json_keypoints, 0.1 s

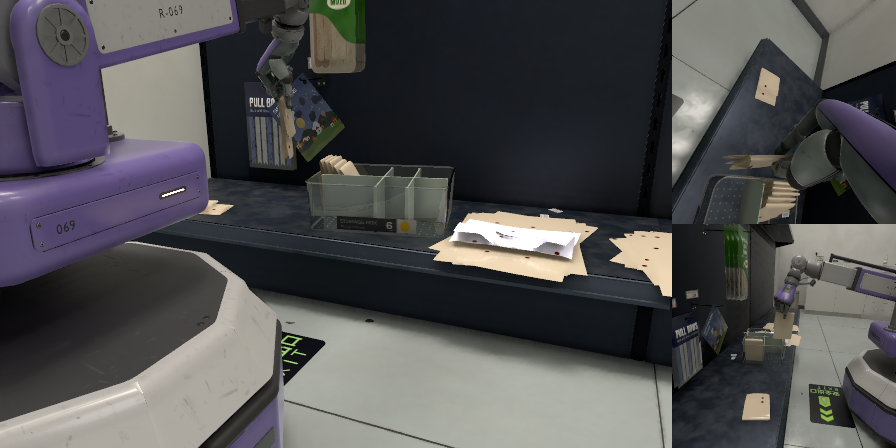R -7 633 438, 25 13 -96, -94 26 -21, 0, tips 12 38 123, 18 52 120, 7 33 70, -8 29 64, -17 31 56. Camera 607 -378 534, -42 86 -29, 90 44 -2
{"arm": {"points": [-37.1, 618.2, 553.4, 2.5, 630.7, 440.3, -16.4, 635.9, 436.1], "thumb": [12.0, 37.8, 123.0], "index": [18.4, 51.9, 120.0], "middle": [7.0, 32.6, 69.9], "ring": [-7.7, 28.5, 64.0], "little": [-16.8, 30.9, 56.1]}}

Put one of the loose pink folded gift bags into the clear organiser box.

{"arm": {"points": [-21.3, 633.7, 555.2, 17.2, 635.3, 441.1, -0.4, 643.9, 437.1], "thumb": [16.3, 52.1, 118.1], "index": [19.1, 41.6, 116.2], "middle": [6.6, 32.0, 70.2], "ring": [-8.1, 28.5, 63.3], "little": [-16.7, 31.0, 57.4]}}
